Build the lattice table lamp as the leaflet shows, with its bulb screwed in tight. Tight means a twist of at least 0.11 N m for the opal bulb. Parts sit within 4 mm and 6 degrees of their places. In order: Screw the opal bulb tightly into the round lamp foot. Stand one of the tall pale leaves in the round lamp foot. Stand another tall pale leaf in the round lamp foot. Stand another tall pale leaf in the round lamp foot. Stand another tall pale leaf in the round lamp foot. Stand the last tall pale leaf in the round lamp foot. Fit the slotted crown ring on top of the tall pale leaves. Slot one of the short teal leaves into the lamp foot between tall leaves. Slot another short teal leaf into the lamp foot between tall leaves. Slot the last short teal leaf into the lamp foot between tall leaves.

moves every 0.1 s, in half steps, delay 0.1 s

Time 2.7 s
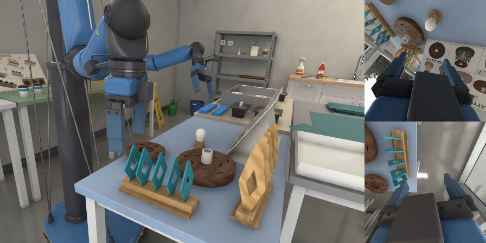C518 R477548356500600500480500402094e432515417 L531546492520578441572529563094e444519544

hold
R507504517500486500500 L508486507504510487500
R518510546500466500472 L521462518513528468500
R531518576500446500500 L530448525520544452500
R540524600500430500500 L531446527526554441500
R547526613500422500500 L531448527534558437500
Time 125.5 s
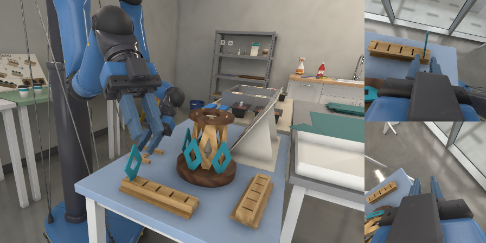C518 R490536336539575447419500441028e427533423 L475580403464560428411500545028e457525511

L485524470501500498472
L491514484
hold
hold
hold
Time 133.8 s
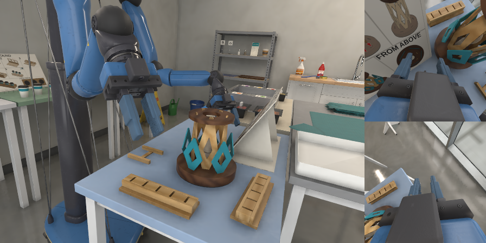C518 R490536336539575447419500441028e426533423 L556572463524572435406500465066e468528533

hold
hold
hold
hold
hold
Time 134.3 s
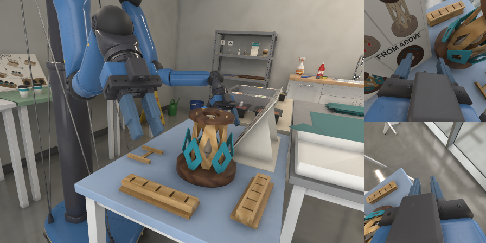C518 R490536336539575447419500441028e427533423 L556572463524572435406500465066e468528533

hold
hold
hold
hold
hold
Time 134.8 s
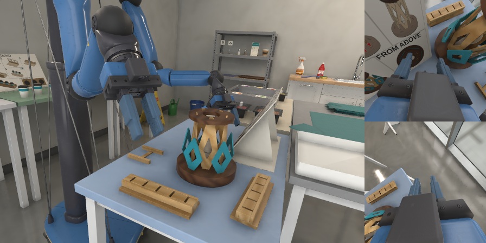C518 R490536336539575447419500441028e427533423 L556572463524572435406500465066e468528533

done
